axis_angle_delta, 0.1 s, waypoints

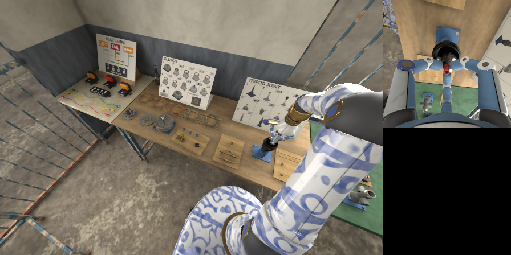R 527 -52 971, 1 -1 -100, 94 -33 1, 17, tips 0 -18 132, 14 7 133, -14 7 133. Base. Camera 7 182 1583, 54 25 -81, 42 -91 0

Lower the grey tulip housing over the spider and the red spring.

position: 0.0 0.0 0.1; gripper: 2.6; thumb: 0.0 -0.3 0.0; index: 0.4 0.3 0.0; middle: -0.5 0.3 0.0
base: 0.0 0.0 0.0
